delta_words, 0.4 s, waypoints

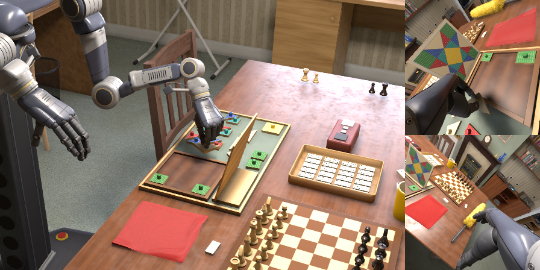R -294 662 1069, 0 100 0, 97 0 -25, 96, tips 15 -12 123, 21 106 124, 4 106 125, -13 107 122, -28 104 102. L 27 952 1569, 0 100 0, -50 0 87, 1, tips 15 -35 125, 16 -57 126, 7 -44 65, -9 -41 59, -22 -41 53. Base. Camera 1024, 1 51 86, 100 -2 0

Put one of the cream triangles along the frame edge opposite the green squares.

R right 0 L left 24 down 6 near 31 cw 14 close 1t500492498i501508498m500500500r500500500l500500500 B500500500
